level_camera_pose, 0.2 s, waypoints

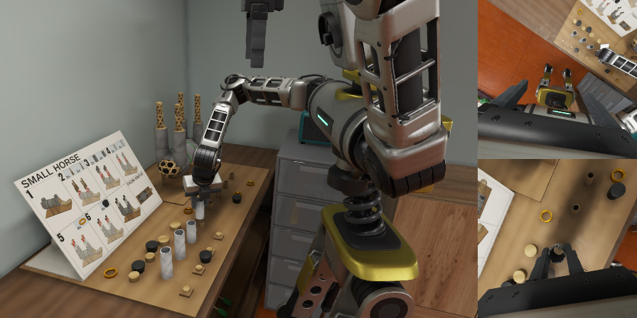R -108 561 919, -13 93 35, 94 0 34, 29. L 29 66 620, 0 100 0, -5 0 100, 110. Base. Camera 648, 1 40 92, 100 -3 0
R473640480487593535594500534029 L507516405500600500495500600110 B500500500

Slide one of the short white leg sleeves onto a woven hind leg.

R463620482487593535594500534026
